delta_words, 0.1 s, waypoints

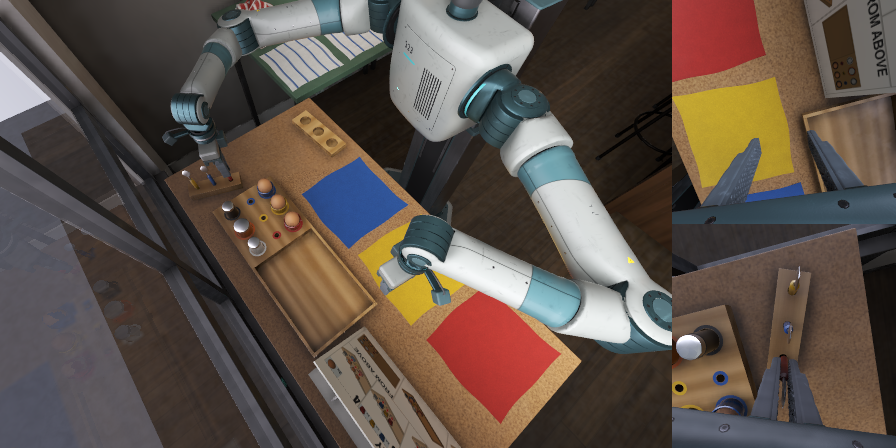R -356 814 569, 0 100 0, -27 0 96, 11. L 145 726 189, 0 100 1, -85 0 -52, 66. Base. Camera 892, 0 91 42, 100 1 0

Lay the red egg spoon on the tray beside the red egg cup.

R right 3 up 50 near 4 cw 5 close 2 L right 0 B500500500
